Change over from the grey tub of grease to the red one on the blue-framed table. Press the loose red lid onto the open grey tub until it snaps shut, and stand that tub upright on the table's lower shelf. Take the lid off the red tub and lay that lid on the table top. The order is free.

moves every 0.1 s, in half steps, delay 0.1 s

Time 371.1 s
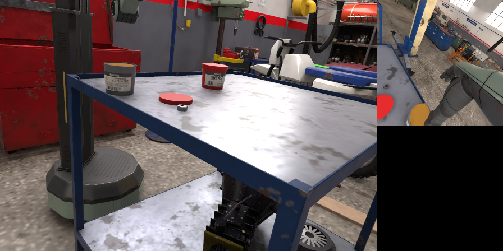C519 R454476467505599490466493406115t519487648i527625649m505626650r484626645e432485554

hold
R507508511499498496500
R518520524499496489500
R529534543498494480500
R540546559496492472500
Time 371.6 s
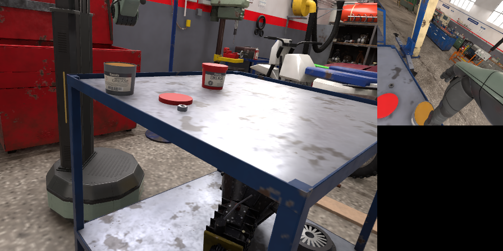C519 R458480472513599490468494406115t519487648i527625649m505626650r484626645e431490559

R546554567496490467500
R548556567498490466500
R548558567498488466500
R548560567496488465500
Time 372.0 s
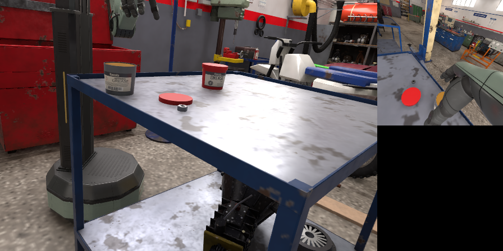C519 R469492487538592489474499403115t519487648i527625649m505626650r484626645e424505575

R548560567496488465500
R549558570498490466500
R550560568498490466500
R550560568496488465500
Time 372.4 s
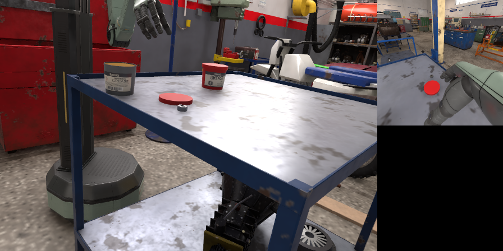C519 R481504502560579491483502402115t519487648i527625649m505626650r484626645e415516595

R548562567496488465500
R548562567497490463500
R550562566497490463500
R550562566496490465500
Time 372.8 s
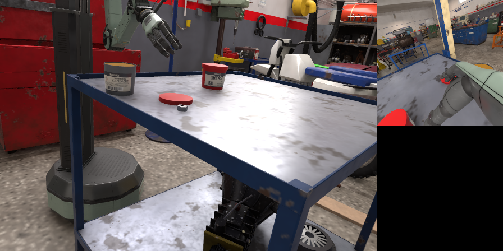C519 R493517517579560495492502400115t519487648i527625649m505626650r484626645e404521615

R549560564496490467500
R548558561496490467500
R539550550496492472500
R527538536498494480500
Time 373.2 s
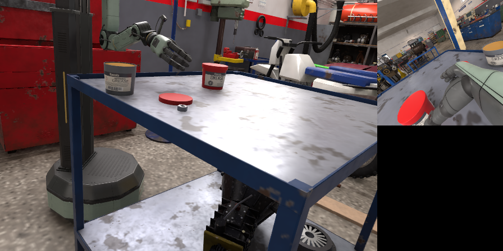C519 R504528530591540499499500400115t519487648i527625649m505626650r484626645e396521627

R515522519499496489500
R506508508
hold
hold
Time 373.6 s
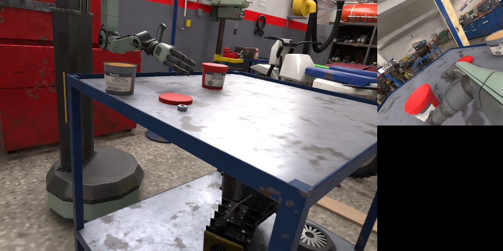C519 R506530533593536501501500400115t519487648i527625649m505626650r484626645e395521628

R503502499
R517510499
R534520500
R552528500
R565534500
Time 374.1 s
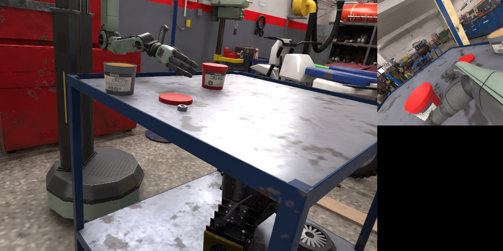C519 R511533533593536501501500400115t519487648i527625649m505626650r484626645e398521625

R565532500
R556526501
R546516500
R535510501t500502501i500498501m500498500r500498500
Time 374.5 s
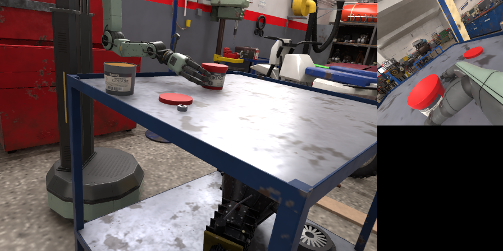C519 R525540533593536501501500400115t519487648i527625649m505626650r484626645e405521619

R529506501t500505501i500495501m500495500r500495500
R523504499t500508501i500492501m500492500r500492500
R515500500t500509500i500491500m500490500r500490500
Rt500510500i500491500m500489500r500490500
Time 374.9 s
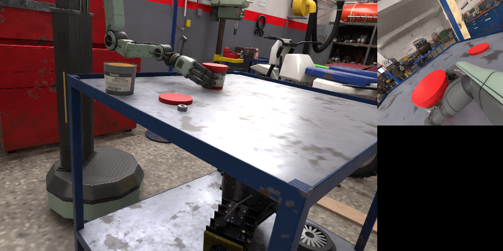C519 R531541533593536501501500400105t520494649i527618650m505619650r484619645e409521616

Rt500510500i500490500m500489500r500490500
Rt500506500i500496500m500495500r500495500
R500500500t500501500i500502500m500495500r500495500
Rt500517501i500493501
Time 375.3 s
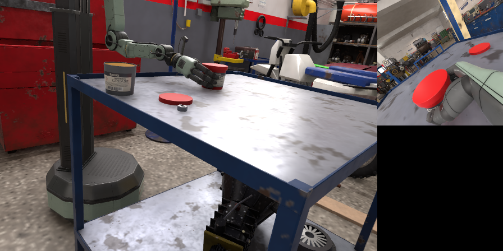C519 R531541533593536501501500400090t520501648i527612650m505609650r484607645e409521616

Rt501533498i500483500m500492499r500497500
Rt502547494i500475500m500488499r500494500
Rm500487499r500493500
Ri499474500m500485499
Ri499474499
hold
R500496500
R500478500
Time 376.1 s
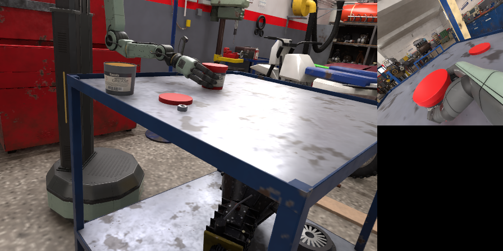C519 R531541533593536501501500400085t520505649i527610650m505609650r484607645e409521616

R499456504
R492440525500504500500
R484440552500508500500
R477460574502510501500
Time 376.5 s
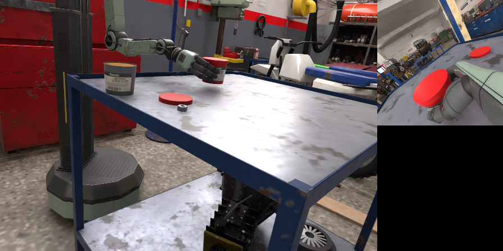C519 R530532537593537499499500400085t520505649i526610650m505609650r483607645e405521620

R474484588502510501500
R472496596500512500500
R471498598500512500500
R473496599502512501500
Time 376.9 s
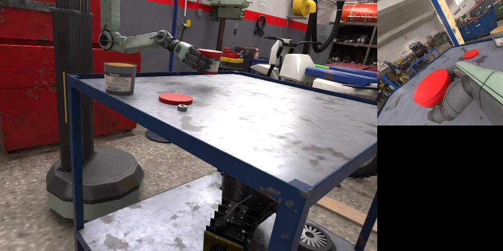C519 R524528555592538490489501401085t520505649i526610650m505609650r483607645e393521626

R474496595502510501500
R476498591500510500500
R474500590500510500500
R474498588502510501500
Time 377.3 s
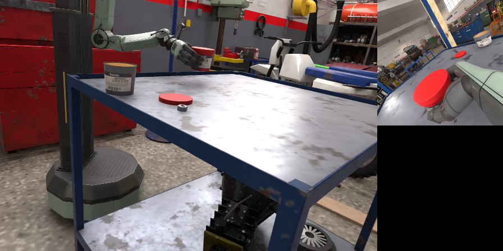C519 R517527575590538481479501402085t520505649i526610650m505609650r483607645e385521625

R474498588502510501500
R474498588501508503500
R471498587501510503500
R465498585502510501500
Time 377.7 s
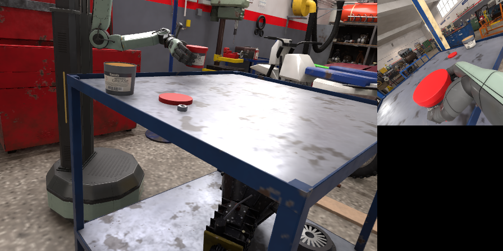C519 R511527594588539473470501405085t520505649i526610650m505609650r483607645e385521621

R458500585501510503500
R451500583501512503500
R449516574503512503500
R453540563506510506500
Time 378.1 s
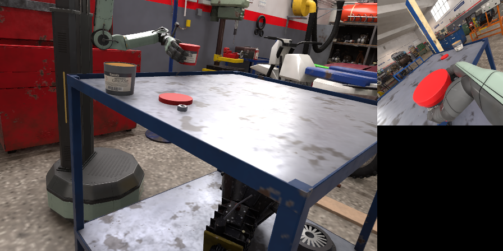C519 R500527612585540465461502408085t520505649i526610650m505609650r483607645e389521619

R471566539508508509500
R492580512508504509500
R503574497508500509500
R504552495t501544493i501474499r501493500
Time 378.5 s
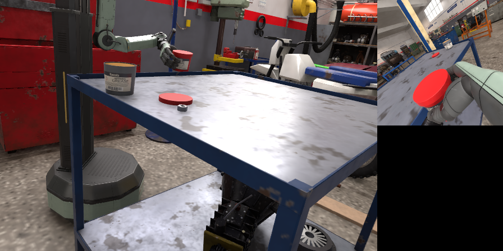C519 R495542618581546462456504410085t520505649i526610650m505609650r483607645e391521619

R501528498503498503500
hold
R497500501
hold
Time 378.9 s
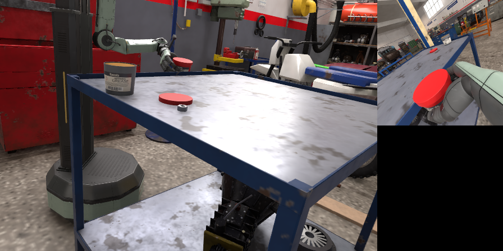C519 R496548618580548464456506410085t519505649i527610650m505609650r484607645e391521619

hold
R503502497
R509508490
R512514487
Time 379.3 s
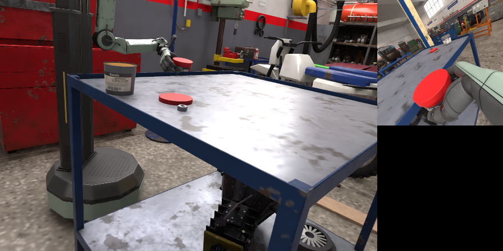C519 R496548618580548464456505410085t519505649i527610650m505609650r484607645e391521619

R510514488
R510512488
R510512488
R509512492
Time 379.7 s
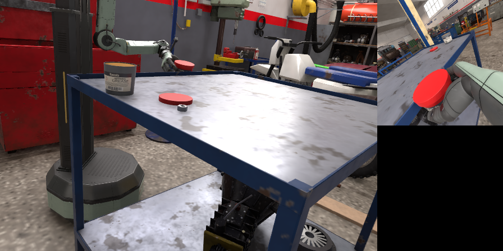C519 R499552615580548464456505410085t519505649i527610650m505609650r484607645e391521620

R504510495
R504512495
R503514497
R503514497t504545494i500476500
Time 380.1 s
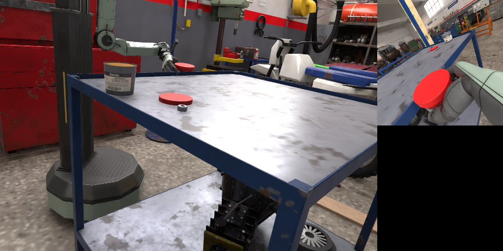C519 R499554614580547464457505410085t517504648i527609650m505608650r484607646e391521620

R503516497
R503514497
R503514497
R503512497
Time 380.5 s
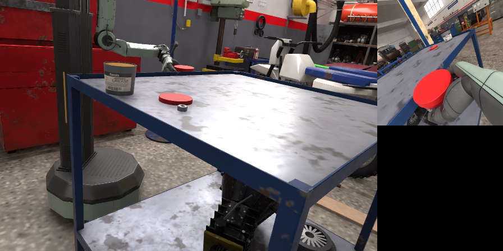C519 R500557614581547464457505410085t518504648i527610650m505608650r484607646e392521621

Rt505545494
hold
R503500497
hold
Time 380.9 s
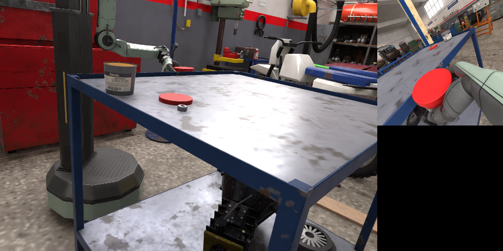C519 R500558614580547464457505410085t518504648i527610650m505608650r484606646e392521621

R497494501
R491484510
R488464513
R489446513498500499500
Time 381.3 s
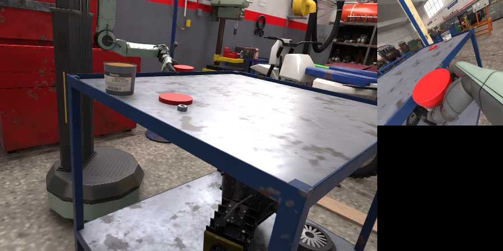C519 R498554616580548464456505410085t520505649i527610650m505608650r484606645e391521620

R490426512495502496500
R489406509495502494500
R501402496495498494500
R518410476494494494500
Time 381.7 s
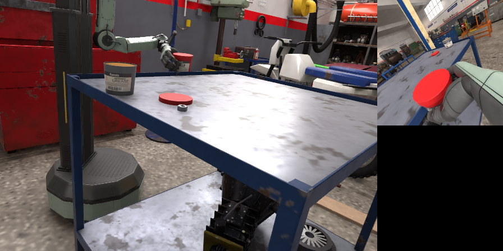C519 R497536617581545463457504410085t520505649i527610650m505608650r484606645e391521619

R538438451495490494500
R551474430497486495500
R551496418497486495500
R543500415497488497500
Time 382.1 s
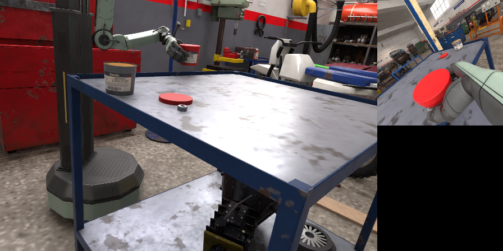C519 R507528603586541470466503406085t520505649i527610650m505608650r484606645e388521620

R537500415497488497500
R531502415499488497500
R527504414499488497500
R525504414499488497500
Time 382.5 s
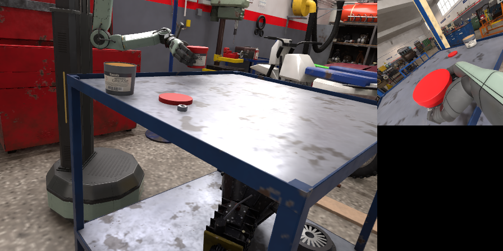C519 R515528585589540478475502403085t520505649i527610650m505608650r484606645e385521624

R523504413499490497500t504545494i499475499m501486498r500494500
R524504411501490498500
R524504411501490498500
R525502407499490497500
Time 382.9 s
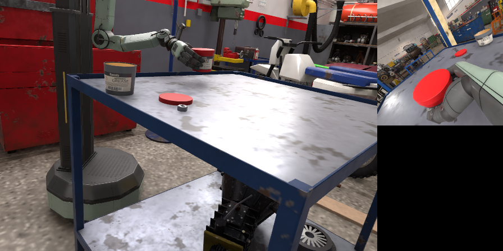C519 R521529566591539487485502401085t521505649i526610650m505608650r484606645e390521627

R526502403498488499500
R529502402498488499500
R529502402499490497500
R526504405499490497500t501545494r500494500
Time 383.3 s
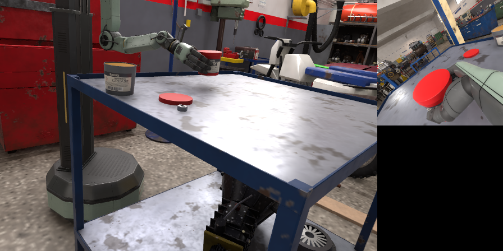C519 R528530545593538496495501400085t521505649i526610650m505608650r484606645e402521622

R520522422501492498500
R514544443501494498500
R506550468
R501540490
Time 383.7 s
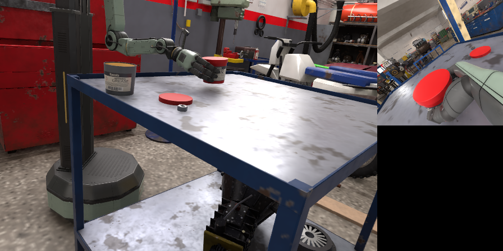C519 R531537532593536501501501400085t520505649i526610650m505608650r483606645e409520616

R500530500
R499522502
R497516501
hold
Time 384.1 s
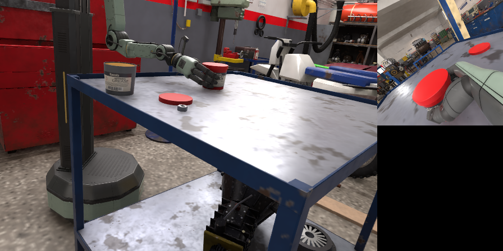C519 R532541532593536500500500400085t521505649i527610650m506608650r484606645e409520616

hold
R498508499t500539496i499479500m500489499
R498506499t499516500i500491501m500495500r500498500
Rt500499500i500501500m500500501r500501500
R498506499502500501500m500501500
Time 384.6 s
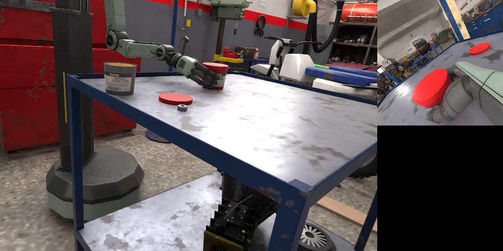C519 R532541532593536500500500400087t521503649i528610650m506608650r484606645e409520616

Ri500501500r500501500
R494502500t500501500i500501500m500501499r500501500
R477498501t500499500i500502500m500502500r500503500
R458490501t499495500i500506500m500506500r500507500
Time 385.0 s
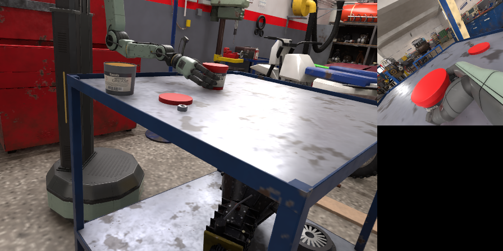C519 R530542532593537500500501400090t521501648i528612650m506610650r484608645e408521617

R448474500501500504500t498490500i500509500m500509500r500510500
R450458499501500511500t499490500i500510499m500510500r500511500
R465440499500498519500t499492499i500507499m500510500r500510500
R477424499500498525500t500495499r500508500
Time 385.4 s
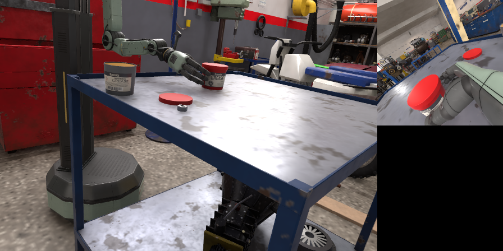C519 R519535532591542500500501400112t520490648i528623650m506620650r483620646e403521620

R488422498499500531500
R498430499499500535500
R508444500501498538500
R513456498501498538500
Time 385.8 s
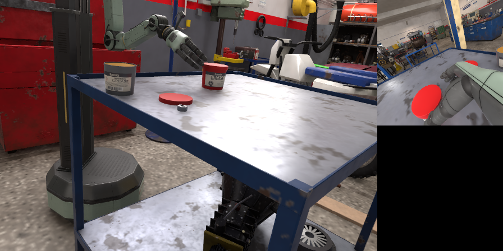C519 R517520532578562500500501400115t520487647i528625649m506625650r483626646e411520613

R518464497499498537500
R519470500499498535500
R516476501501498530500
R513484500500500521500
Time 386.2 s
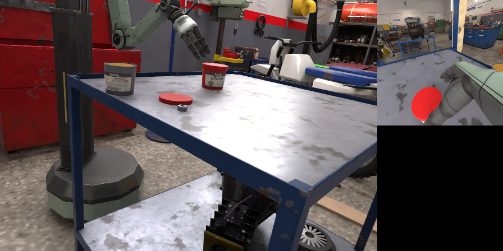C519 R519514531559581501500501400115t520486647i528625649m506625650r483626646e425516604

R506490500500500513500
R502496501
hold
hold
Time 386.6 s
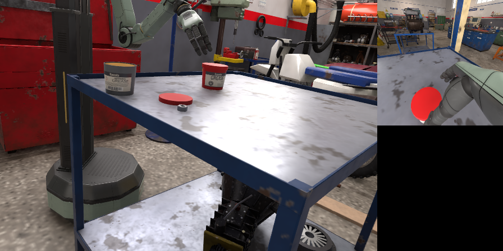C519 R520513532553585501500501400115t520486647i528625649m506625650r483626646e428514603

hold
Ri499500500m499497500
Ri497500500m499473497r500485501
Ri494500499m501441476r500454492
Ri494500499m502439454r502429461
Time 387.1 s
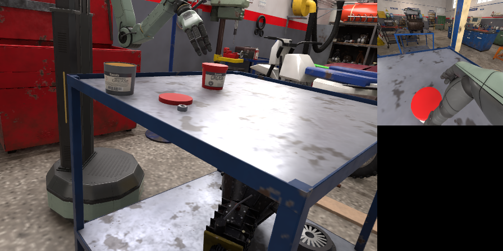C519 R520513532553585501500501400103t520486647i524625649m505593644r483605646e428514603

Ri495500499m502460451r503444440
Rr503473451
Ri499500500
Rm501499493r500499492
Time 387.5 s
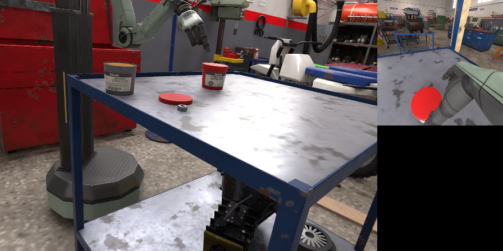C519 R520513532553585501500501400083t520487647i520625648m507553596r487548586e428514603

Rm501500494r500500494
hold
Rm500500498
hold
hold
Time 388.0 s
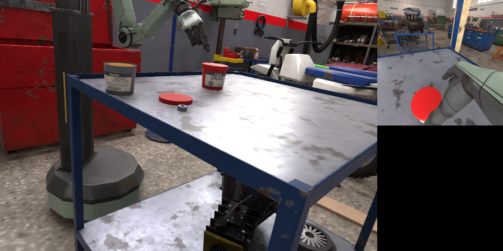C519 R520513532553585501500501400083t520486647i520625648m508553589r487548580e428514603

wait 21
R510516501
R523536501498498499500
R529548501
R531548501499500497500
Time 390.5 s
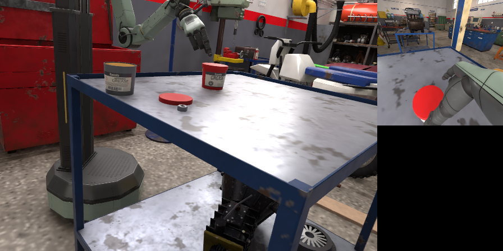C519 R524519532553585501501501400083t520486647i520625648m508553589r487548580e428515604

R527540500499500497500
R521532500
R516526501
R515524500
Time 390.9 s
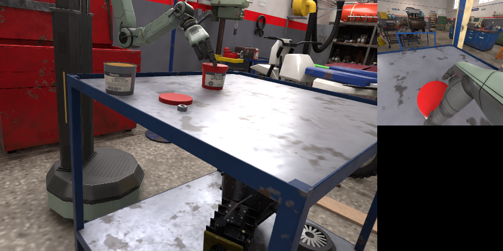C519 R529527532553585501501500400083t520486647i520625648m508553589r487548580e428515605

R510514501
hold
hold
R498500499
hold
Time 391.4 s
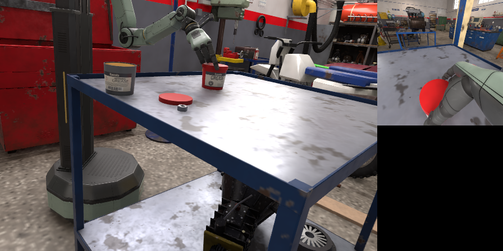C519 R531529532553584501501500400083t520486647i520625648m508553589r487548580e429515605

hold
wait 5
Rt500502501i500492502
Rt500505502i500489502
hold
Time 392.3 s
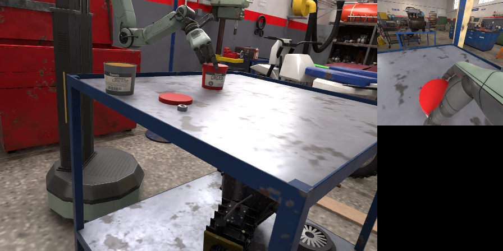C519 R531529532554584501501500400078t520489648i520618650m508553589r487548580e429515605

Rt500505500i500499500
Rt500514503i501485502m500500499r500500498
Rt500531505i502468502m500500496r500500496
R500496500t501546503i503452498
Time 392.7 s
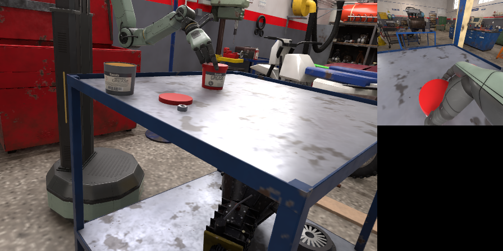C519 R531529532554584501501500400073t519491649i520615650m508553588r487548578e429515605

R500480500m500500496r500500496
R499458497m500500496r500500497
R493440483500502500500m500500496r500500497
R482434465500504500500m500500496r500501497
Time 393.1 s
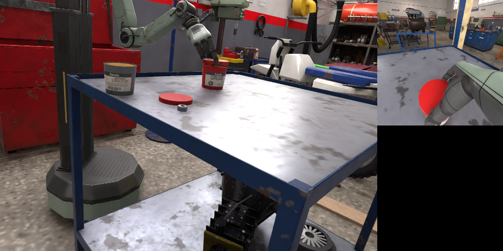C519 R530521530554584500500500400072t519492649i519615650m508553582r487548574e431514603

R472446443500506500500
R461466423500506500500m500500496r500501497
R458494413500508500500
R458518413499508502500m500501497r500501497
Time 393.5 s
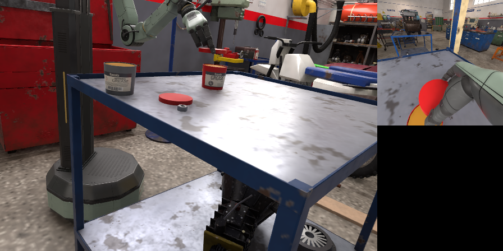C519 R522513515554584498496500400072t519492649i519615650m508553578r487549570e433511595

R461536418500508500500
R463550425498508499500
R469568440498506499500i504453497m500500499r500502499
R476584455498506499500
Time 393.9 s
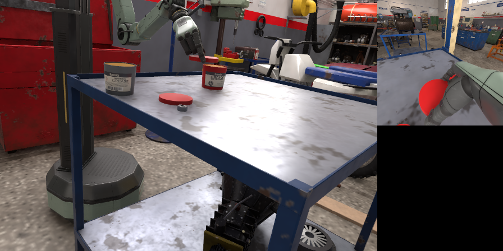C519 R514524498553584495491500400073t519492649i519615650m508554576r487551568e429510590

R486592477
R495594494
R499580502
R499562504
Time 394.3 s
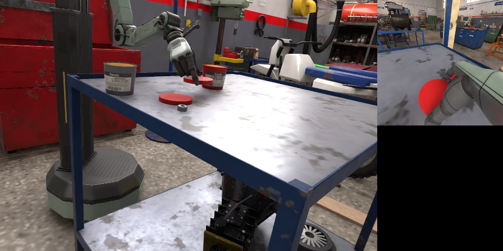C519 R513543494553584494489500401073t519492649i520615650m508554576r487552568e426512592

R499542502
R499526502
R501512503
hold
